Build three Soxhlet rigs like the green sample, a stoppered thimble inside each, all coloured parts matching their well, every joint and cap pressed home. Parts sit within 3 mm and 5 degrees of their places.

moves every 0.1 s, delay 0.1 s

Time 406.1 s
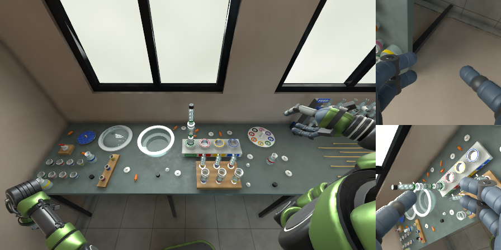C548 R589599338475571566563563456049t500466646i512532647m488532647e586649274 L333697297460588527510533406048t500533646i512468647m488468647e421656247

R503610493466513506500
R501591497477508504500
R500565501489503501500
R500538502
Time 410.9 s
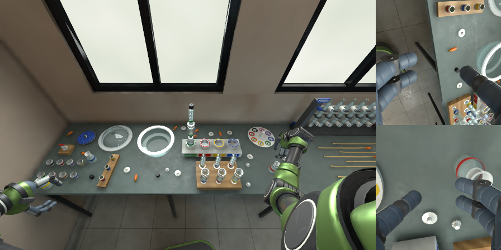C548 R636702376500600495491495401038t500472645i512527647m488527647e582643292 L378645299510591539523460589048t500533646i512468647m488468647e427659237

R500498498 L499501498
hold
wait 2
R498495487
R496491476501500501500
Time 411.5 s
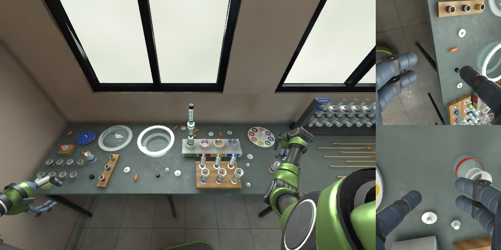C548 R636702376500600495491495401038t500472645i512527647m488527647e582643292 L377645298510591539523460589048t500533646i512468647m488468647e427659237

R495489463
R494489459
R495498466
R496507477
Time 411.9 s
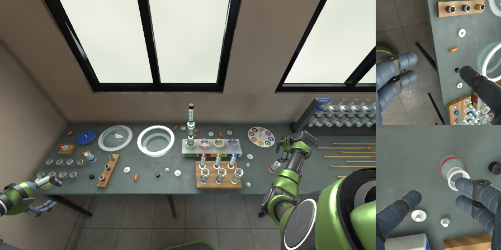C548 R635699367500600496491496400038t500472645i512527647m488527647e579648285 L377645298510591539523460589048t500533646i512468647m488468647e427659237

R499510489
hold
hold
hold
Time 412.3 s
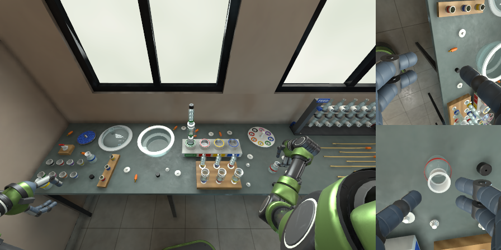C548 R634701362499600496492496400038t500472645i512527647m488527647e577650281 L377645298510591539523460589048t500533646i512468647m488468647e427659237

hold
R500510498
R500521499499501500500
R500530499
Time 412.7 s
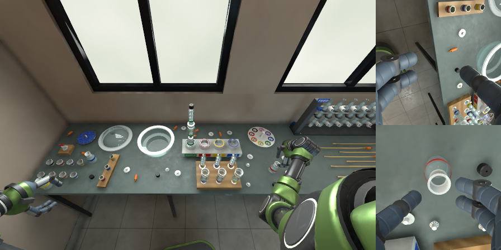C548 R634703361499600495492495400038t500472645i512527647m488527647e577650281 L377645298510591539523460589048t500533646i512468647m488468647e427659237

R500529500
R500521499
hold
hold
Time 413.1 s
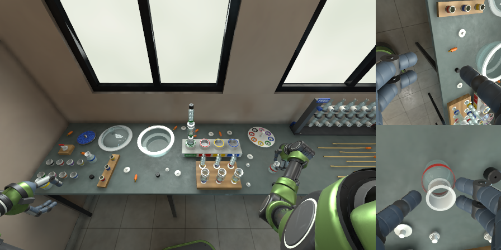C548 R634712361499600494491494401038t500472645i512527647m488527647e577650281 L377645298510592539523460589048t500533646i512468647m488468647e427659237

hold
hold
Rt500504500i500495500m500495500
Rt500505500
Ri500494500m500494500
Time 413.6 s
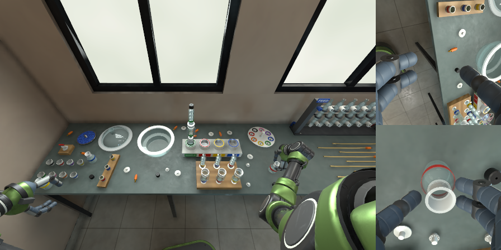C548 R634712361499600495491495401037t500472645i512526647m488526647e577650281 L377645298510591539523460589048t500533646i512468647m488468647e427659237

Rt500505500i500494500m500494500
Rt500505500i500494500m500494500
Rt500502500i500499500m500494500
Rt500503499i500496499m500497499
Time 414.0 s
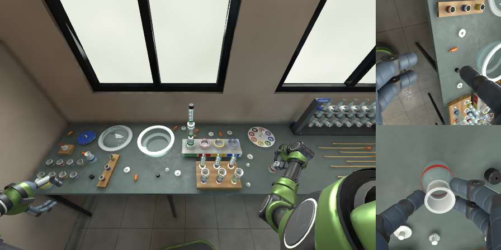C548 R634712361499600495491495401025t500478646i512521647m488520647e577650281 L377645298510591539523460589048t500533646i512468647m488468647e427659237

Rt500512496i500490497m500492497
Rt500519492i500484494m500486494
Rt500515494i500488495m500489495
R500497499t500515495i500487496m500488496
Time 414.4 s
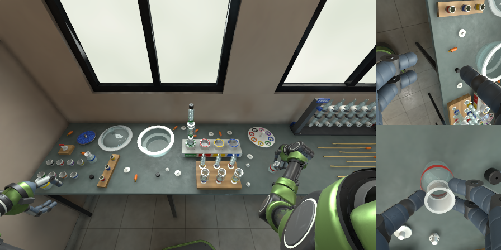C548 R634712361499600495491495401022t500479645i512519647m488518647e577650281 L377645298510591539523460589048t500533646i512468647m488468647e427659237

R499488500t500515495i500486495
R497477501500498500500
R486466508499495500500t500516494
R472460515499491501500i500485495m500487495
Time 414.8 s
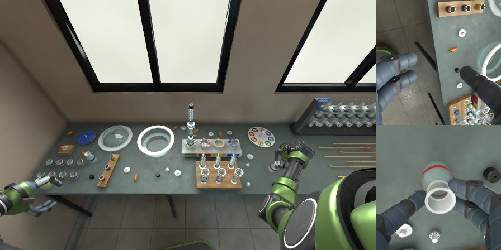C548 R634710361499600495491495401022t500480645i512520647m488518646e577650281 L377645298510591539523460589048t500533646i512468647m488468647e427659237

R455460524499488501500t500518493i500484494m500485495
R442463529499485501500t500520492i500482493m500483494
R434467533499484501500
R430469534500484501500m500484494
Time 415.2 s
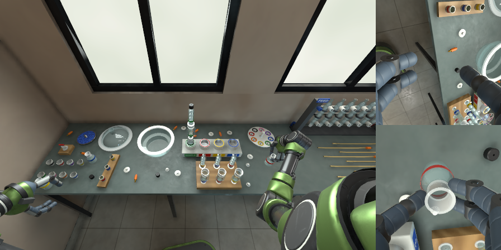C548 R623698368499600494502494400022t500480645i512519647m488518646e574650284 L377645298510592539523460589048t500533646i512468647m488468647e427659237

R429470534501484501500
R429471533501484501500
R432473531502485501500
R436475528502487500500
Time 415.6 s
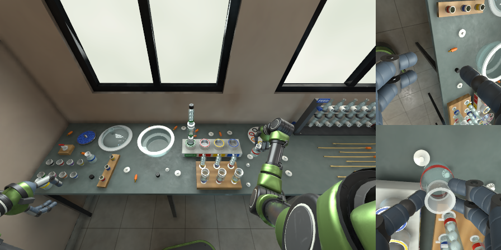C548 R601689379500600494520494402022t500480645i512519646m488518646e568649289 L377645298510592539523460589048t500533646i512468647m488468647e427659237

R447479522502490500500
R459483517501492499500
R475489510
hold
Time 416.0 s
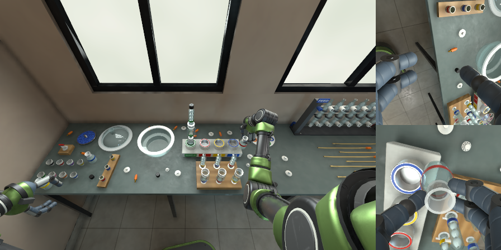C548 R583682388502600495532495405022t500480645i512519646m488518646e564648294 L378645298510591539523460589048t500533646i512468647m488468647e428659236

hold
hold
R500499499
hold
B503503496
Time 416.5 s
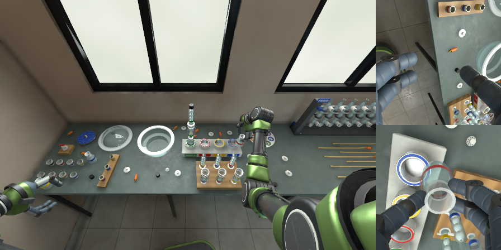C548 R580680389502600495534495406022t500480645i512519646m488518646e563647295 L377645298510591539523460589048t500533646i512468647m488468647e427659236

B511512484
B523523468
B533532456
B538536451
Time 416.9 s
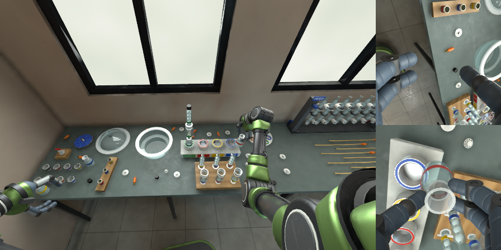C548 R579680390501600496534495406022t500480645i512519646m488518646e560647297 L377644299510591540523459588048t500533646i512468647m488468647e425659239

B535534455
B526526465
B514513481
R507498494501500501500
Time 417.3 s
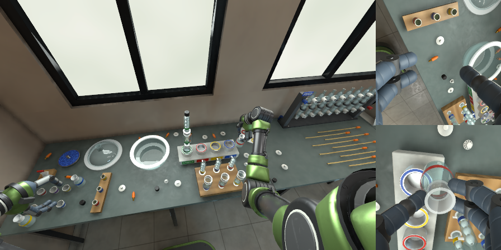C548 R581681388503600495534494406022t500480645i512519646m488518646e566647293 L379646298511592539523460589048t500533646i512468647m488468647e430658235

hold
hold
hold
hold
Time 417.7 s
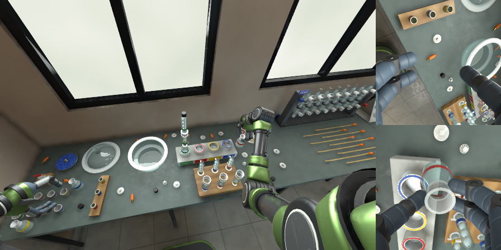C548 R579680389501600496534496406022t500480645i512519646m488518646e561648295 L377644298510591539523459588048t500533646i512468647m488468647e426659237

hold
hold
hold
hold
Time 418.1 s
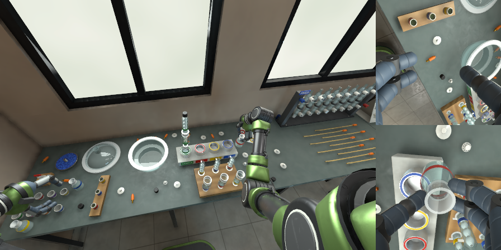C548 R580681389502600495534495406022t500480645i512519646m488518646e563647294 L378646298510592539523460589048t500533646i512468647m488468647e428658236

hold
hold
hold
hold
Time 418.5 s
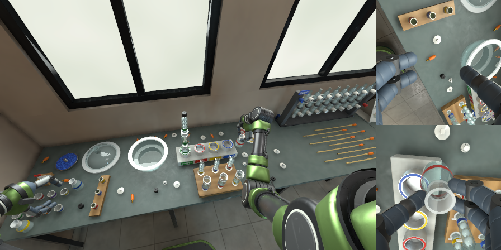C548 R580680389502600496534495406022t500480645i512519646m488518646e562647295 L377645298510591539523460589048t500533646i512468647m488468647e427659237

R488498499500497500500
R475498499500494500500
R455497500499490500500
R440497501499487500500
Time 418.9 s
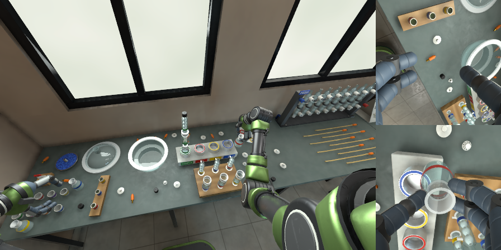C548 R577680389502600496536495407022t500480645i512519646m488518646e562648295 L377645298510591539523460589048t500533646i512468647m488468647e427659236

R428496501499485500500
R422496500499484501500
R420495500500483501500
R419495499500483501500
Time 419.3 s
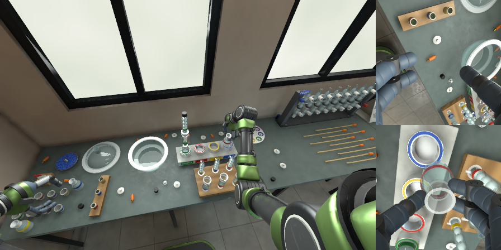C548 R557680390503600495550494414022t500480645i512519646m488518646e555648295 L378645298510592539523460589048t500533646i512468647m488468647e428659236

R420497498501484501500
R424501498501485501500
R435508498501488501500
R449515498501491501500
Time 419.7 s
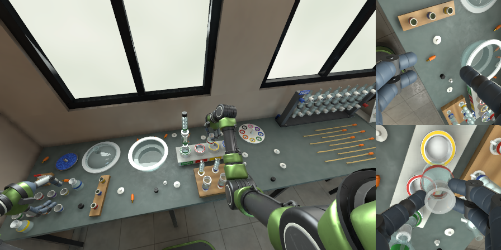C548 R532679390503600496565495424022t500480645i512519646m488518646e547647297 L378645298510591539523460589048t500533646i512468647m488468647e428659236

R468520498
R484521498500497500500
R495516498500499500500
hold
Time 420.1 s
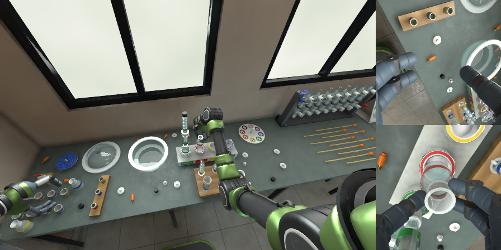C548 R518684390503600496570495429022t500480645i512519646m488518646e543647297 L378645298510591539523460589048t500533646i512468647m488468647e428659236

hold
hold
hold
hold
hold
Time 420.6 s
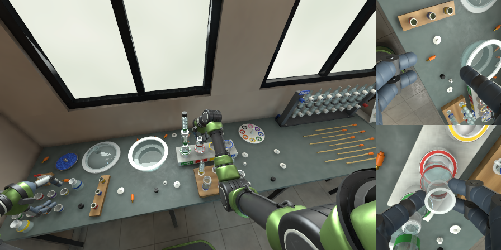C548 R518687390504600496571495429022t500480645i512519646m488518646e543647296 L378645298510591539523460589048t500533646i512468647m488468647e428659236

R502499499
hold
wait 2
R503507499500500499500
R505515499
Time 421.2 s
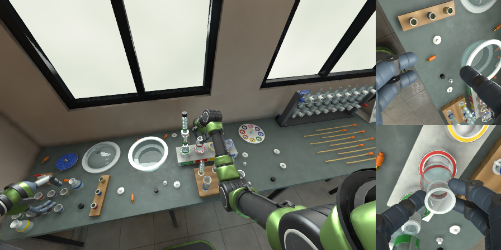C548 R518687390504600496571495429022t500480645i512519646m488518646e543647296 L378645298510591539523460589048t500533646i512468647m488468647e428659236

R505521498500500498500
R503523499
R502523499
R501522499
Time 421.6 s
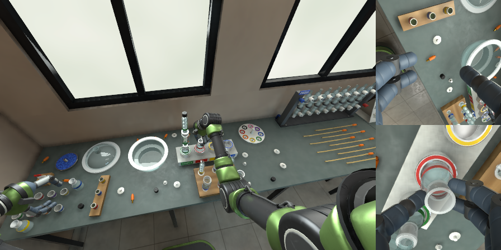C548 R519693390505600496571494429022t500480645i512519646m488518646e543648295 L378645298510591539523460589048t500533646i512468647m488468647e428659236

R501515499
R501508499
hold
hold
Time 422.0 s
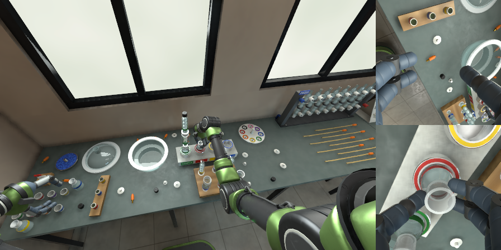C548 R519698390505600496571494429022t500480645i512519646m488518646e543648295 L378645298510591539523460589048t500533646i512468647m488468647e428659236

Rt500515495i500486496m500487496 L490505498498496497500t500496500i500505500m500505500
Rt500505499i500495499m500496499 L476512497495491494500t500495499i500504499m500504499
R501499499t500499500i500501500m500501500 L456522495492485492500t500483496i500513497m500513497
R500497499t500498500i500502500m500502500 L441529493490480490500t500496499i500503499m500503499
R500489499t500497500i500503500m500503500 L431534491489477490500t500488497i500510498m500510498
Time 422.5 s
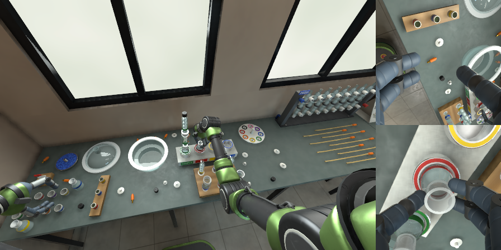C548 R519698390505600496571494429024t500478645i512520647m488519647e543648295 L372648298512592536514462592036t500527644i512473646m488473646e425658238

R501479499500500501500t500497500i500504500m500504500 L426537490488475491500t500506502i500496501m500496501
R503466498500500503500t500493500i500507500m500508500 L424538489488474493500
R508457494501499506500t500495500 L424539489487474494500i500494502m500494502
R522452486500499510500 L424539488487475496500t500504501
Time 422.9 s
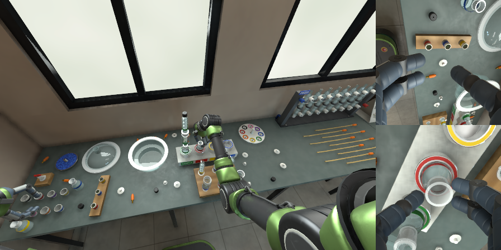C548 R520693390505600496571494429033t500474645i512524647m488523647e543648295 L349660295514595528487474596032t500525645i512476646m488476646e414655240

R536450476500500514500 L424539488487476497500
R550453466500500516500 L424539487487477500500
R559457459501501515500 L425540487486478501500
R564462454502501514500 L428544487486479504500
